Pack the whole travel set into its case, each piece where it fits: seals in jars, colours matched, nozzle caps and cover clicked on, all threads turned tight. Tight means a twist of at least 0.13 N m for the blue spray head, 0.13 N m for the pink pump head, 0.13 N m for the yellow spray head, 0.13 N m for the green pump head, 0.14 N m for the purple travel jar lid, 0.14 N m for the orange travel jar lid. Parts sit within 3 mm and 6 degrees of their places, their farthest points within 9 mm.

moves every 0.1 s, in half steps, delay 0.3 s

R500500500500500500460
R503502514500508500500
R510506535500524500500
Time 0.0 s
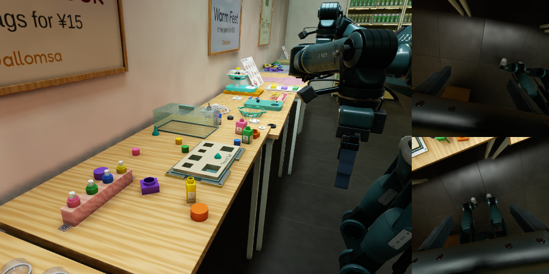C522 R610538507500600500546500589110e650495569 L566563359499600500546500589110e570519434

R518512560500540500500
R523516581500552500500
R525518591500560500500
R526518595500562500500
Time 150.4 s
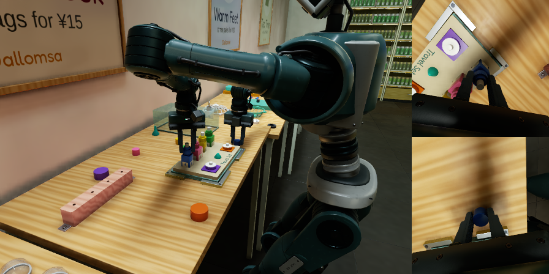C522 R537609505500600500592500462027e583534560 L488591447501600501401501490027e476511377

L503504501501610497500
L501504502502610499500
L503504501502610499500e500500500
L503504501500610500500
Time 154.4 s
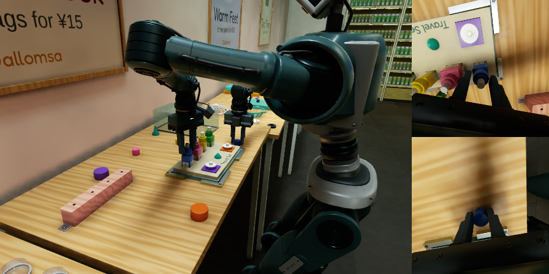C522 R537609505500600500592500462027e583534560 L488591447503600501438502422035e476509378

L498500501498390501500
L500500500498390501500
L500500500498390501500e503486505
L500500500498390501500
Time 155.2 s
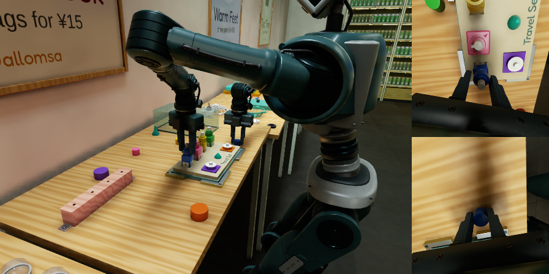C522 R537609505500600499592500462027e583534560 L488591447503600501583498445035e477505379

L500500500500500500487
hold
hold
hold
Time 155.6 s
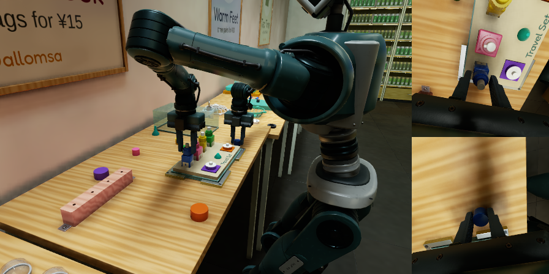C522 R537609505500600500592500462027e583534560 L488591447503600500592497462035e477504380

L500500500500508500500
L500502500502546499494
L500504500502588499500
L500504500502606499500e498506496
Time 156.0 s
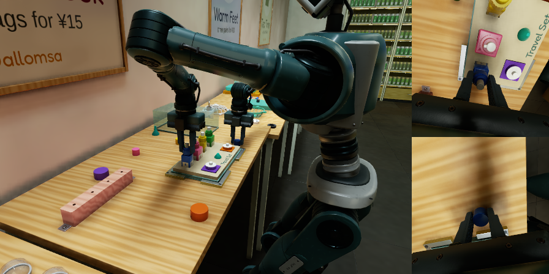C522 R537609505500600499592500462027e583534560 L488591447503600500592498461027e477504380

L500504500502612499500
L501504502502612499500
L501504502504610498500
L501504502504610498500e499506498
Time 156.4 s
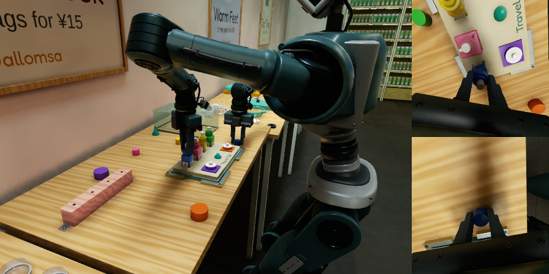C522 R537609505500600499592500462027e583534560 L488591447503600500549499413027e477506379

L501504502504610498500
L501504502504612498500
L501504502504610498500
L501504502504612498500
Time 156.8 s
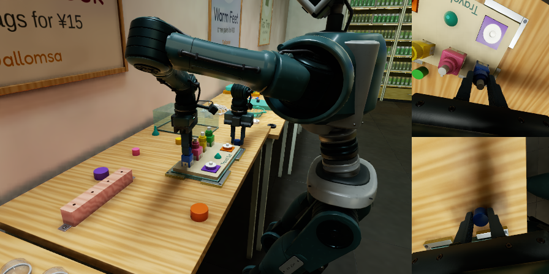C522 R537609505500600500592500462027e583534560 L488591447502600500469501405027e477507379

L501504502504612498500e499506498
L501504502504610498500
L501504502502610499500
L501504502501612497500
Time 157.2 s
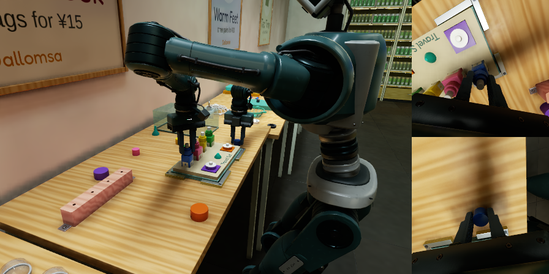C522 R537609505500600500592500462027e583534560 L488592447502600500408502460027e476509378

L501504502503612496500e500506500
L501504502504610498500
L503504501504610498500
L503504501502612499500
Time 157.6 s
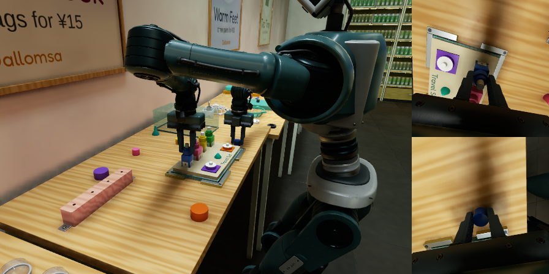C522 R537609505500600499592500462027e583534560 L488592447502600500409502541027e476511378

L501504502502612499500e499504503
L501504502501612497500
L501504502501610497500
L501504502502610499500
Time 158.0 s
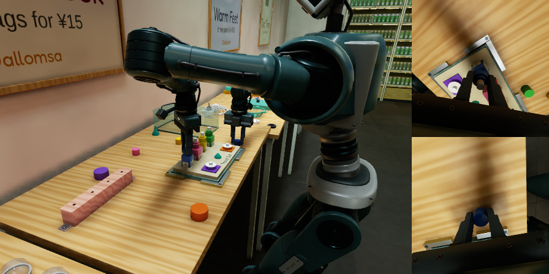C522 R537609505500600499592500462027e583534560 L488592447502600500469500595027e476512377

L503504501504610498500e500502500
L500504500504610498500
L501504502502610499500
L501504502502610499500
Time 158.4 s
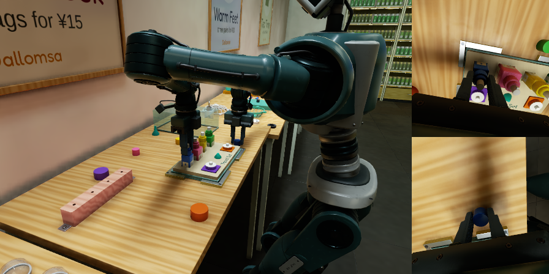C522 R537609505500600500592500462027e583534560 L488592447502600500550499586027e476513377

L501504502502604499500
L500504500502564499500
hold
L500504500500504500500
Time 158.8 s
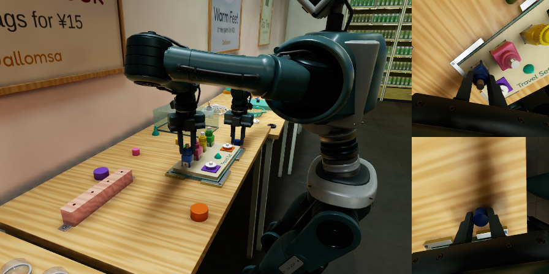C522 R537609505500600500592500462027e583534560 L488592447503600500598497521027e476514377

hold
L501502502499500498510
L501502502499500498508
L500500500500492500500e501492502
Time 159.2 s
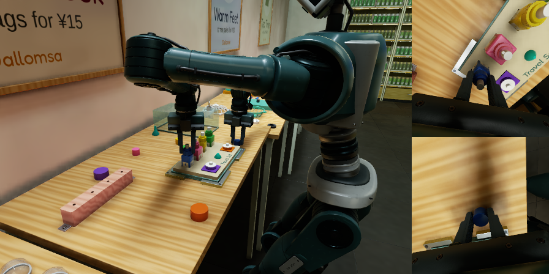C522 R537609505500600500592500462027e583534560 L488592447502600500600498502027e476514376

L499498498498454501500e501490502
L500498500498414501500
L498500501498398501500
L498500501498394501500e501494502
